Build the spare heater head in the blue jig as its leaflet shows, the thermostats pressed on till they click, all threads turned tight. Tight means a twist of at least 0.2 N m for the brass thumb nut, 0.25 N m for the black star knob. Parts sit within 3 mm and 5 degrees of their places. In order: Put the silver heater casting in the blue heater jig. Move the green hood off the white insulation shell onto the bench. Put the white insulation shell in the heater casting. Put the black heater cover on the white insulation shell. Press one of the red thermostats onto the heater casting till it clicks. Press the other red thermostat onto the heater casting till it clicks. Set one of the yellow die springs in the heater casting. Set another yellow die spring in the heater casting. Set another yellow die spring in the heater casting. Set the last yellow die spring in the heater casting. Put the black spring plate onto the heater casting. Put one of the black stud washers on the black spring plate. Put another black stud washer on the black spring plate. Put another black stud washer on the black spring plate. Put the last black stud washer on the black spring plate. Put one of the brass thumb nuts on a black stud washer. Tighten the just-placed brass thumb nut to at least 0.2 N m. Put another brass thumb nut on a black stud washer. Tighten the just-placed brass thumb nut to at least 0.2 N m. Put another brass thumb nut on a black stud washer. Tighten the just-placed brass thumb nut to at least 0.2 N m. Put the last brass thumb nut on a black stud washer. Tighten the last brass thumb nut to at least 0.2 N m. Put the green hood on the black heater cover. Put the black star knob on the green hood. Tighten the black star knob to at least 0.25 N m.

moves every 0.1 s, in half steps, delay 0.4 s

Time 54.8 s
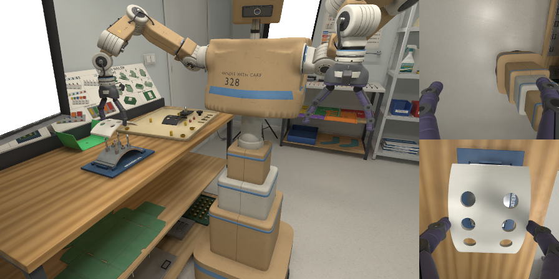C523 R400575486500600500590500457101t500440647i500558647e422479532 L582550398500600500409500542126t500575646i500426647e625472432

R502530501
R502556501
R500576500
R500580500
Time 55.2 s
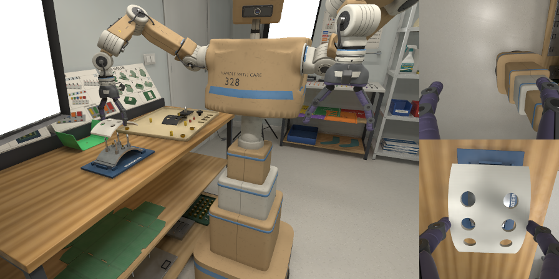C523 R400575486500600500590500457101t500440647i500558647e422479532 L582550398500600500409500542126t500575646i500426647e625472432

R502574501
R503554502
R503534502
R503514502
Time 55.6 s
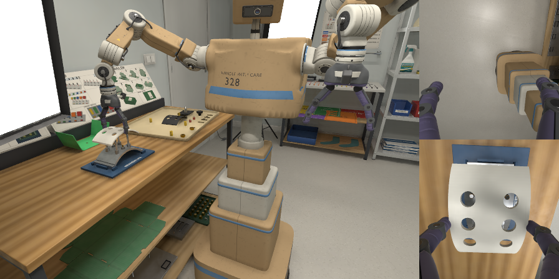C523 R399588486500600501590500457101t500440647i500558647e419487528 L582550398500600500409500542126t500575646i500426647e625472432

hold
hold
hold
hold
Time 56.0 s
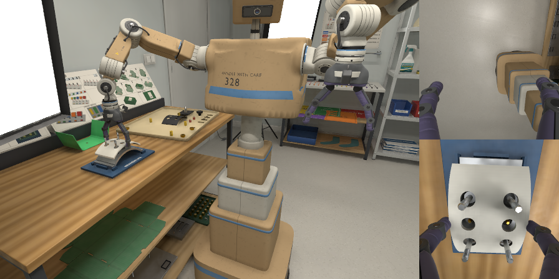C523 R399600486500600500590500457101t500440647i500558647e417492526 L582550398500600500409500542126t500575646i500426647e625472432

R503496500
hold
R503496500
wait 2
R502498501500502500500
hold
R502500501
R502504501
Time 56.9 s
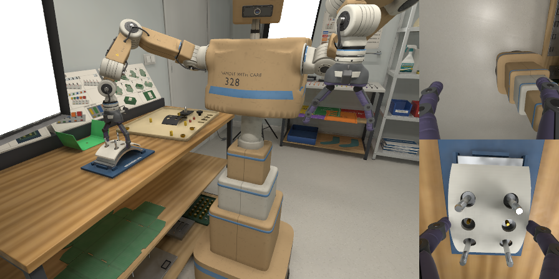C523 R400599486500600500590500457101t500440647i500558647e417492526 L582550398500600500409500542126t500575646i500426647e625472432

R502508501
R502510501
R502508501
R502508501
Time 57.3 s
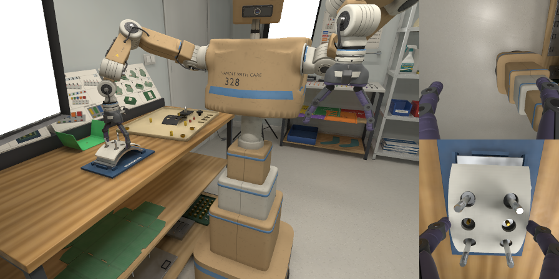C523 R399600486500600500590500456101t500440647i500558647e417493525 L582550398500600500409500542126t500575646i500426647e625472432

R503506502
R503504502
hold
hold
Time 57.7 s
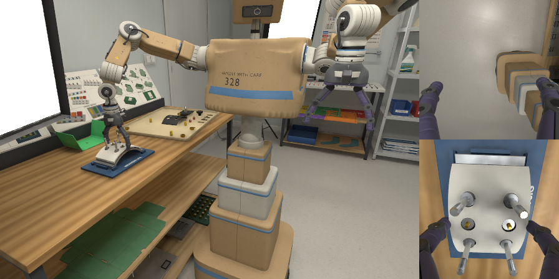C523 R399603485500600500590500456101t500440647i500558647e416495524 L582550398500600500409500542126t500575646i500426647e625472432

R502496501
hold
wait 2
Rt500509501i500486501
Rt500504501i500494501
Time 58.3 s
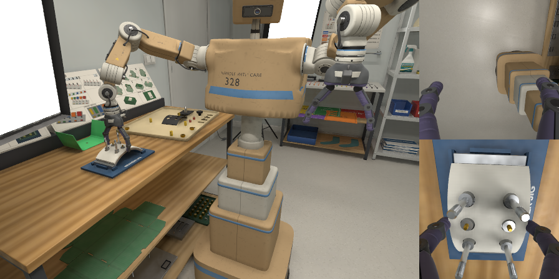C523 R400603485500600500590500456103t500438646i500558647e416495524 L582550398500600500409500542126t500575646i500426647e625472432

Rt500499500i500501500
Rt500497500i500503500
Rt500496500i500505500
Rt500493500i500508500
Rt500496500
hold
Rt500501500i500501500
R502484501
R500464503
